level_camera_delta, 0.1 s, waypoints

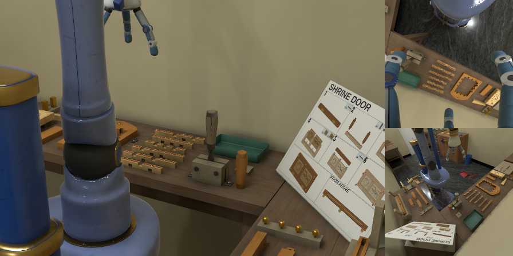R -158 319 1291, 0 100 0, -87 0 49, 142, tips 0 -82 147, 71 41 147, -71 41 147. Base. Camera 723, 0 38 92, 100 -1 0

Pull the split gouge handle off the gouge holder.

R501501502500500500500 B511501500
